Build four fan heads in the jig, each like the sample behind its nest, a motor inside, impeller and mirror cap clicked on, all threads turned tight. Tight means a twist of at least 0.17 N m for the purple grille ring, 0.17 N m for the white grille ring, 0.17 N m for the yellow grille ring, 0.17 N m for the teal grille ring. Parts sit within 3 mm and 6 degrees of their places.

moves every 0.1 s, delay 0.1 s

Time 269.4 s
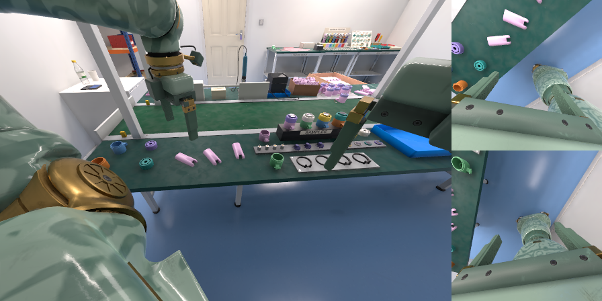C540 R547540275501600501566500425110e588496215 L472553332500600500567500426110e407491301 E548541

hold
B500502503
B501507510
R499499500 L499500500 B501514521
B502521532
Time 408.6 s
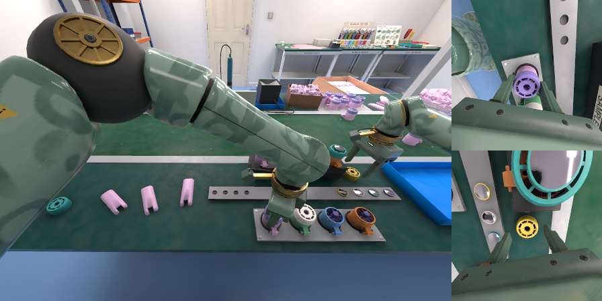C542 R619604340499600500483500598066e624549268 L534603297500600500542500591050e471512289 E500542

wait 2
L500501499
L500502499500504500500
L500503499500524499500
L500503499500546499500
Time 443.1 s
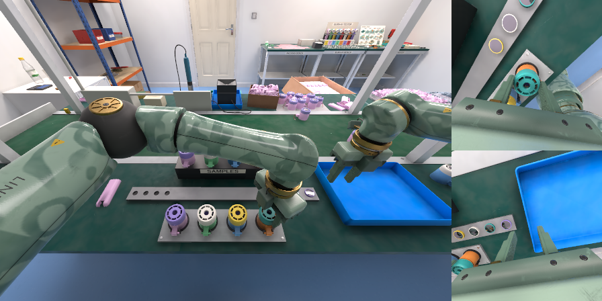C542 R586594319500600499600500500043e628530261 L530602296500600500524500403050e458537299 E500542

L499503500500560500500
L499503500500561500500
L500503500500560500500
L500503500500561500500
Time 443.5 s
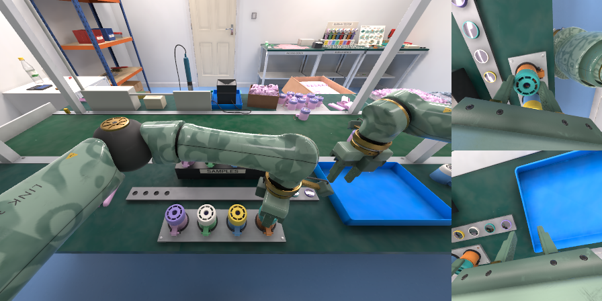C542 R586594319500600499600500500043e628530261 L530602296500600500442500418050e457546299 E500542

L500503500500561500500
L500503500500561500500e500526497
L500503499500560500500
L500502499500560500500
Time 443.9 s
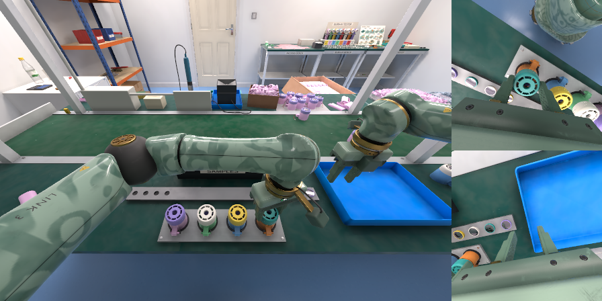C542 R586593319500600499600500500043e628530261 L530602296500600501400500491050e458554298 E500542

L499502499500560500500e502525494
L499502500500561500500
L499502500500561500500
L500502500500561500500
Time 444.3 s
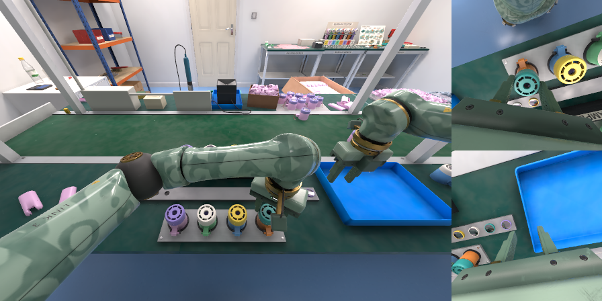C542 R586594319500600499600500500043e628530261 L530602296500600500428500569050e459563296 E500542

L500502500500560500500
L500502500500561500500e501510496
L499502500500561500500e500506498
L499502500500561500500
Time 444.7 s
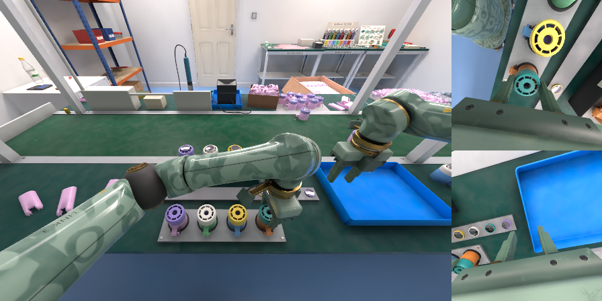C542 R586594319500600499600500500043e628530261 L530602296500600500505500600050e460567294 E500542

L499502500500557500500
L499501500500537500500
L500501500500515500500
hold
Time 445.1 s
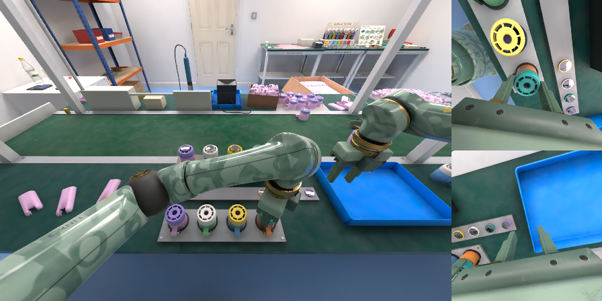C542 R586593319500600499600500500043e628530261 L530602296500600500556500583050e461571293 E500542

hold
L499501500500500500510
hold
L500500500500496500500
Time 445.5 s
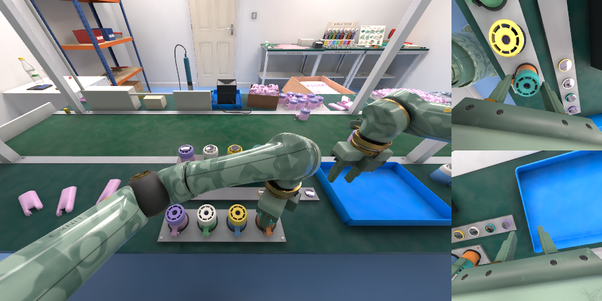C542 R586594319500600499600500500043e628530261 L529603296500600500556500583060e461571292 E500542

L500499500500476500500
L500500500500455500500e495488506
L499500500500443500500
L499500499500441500500
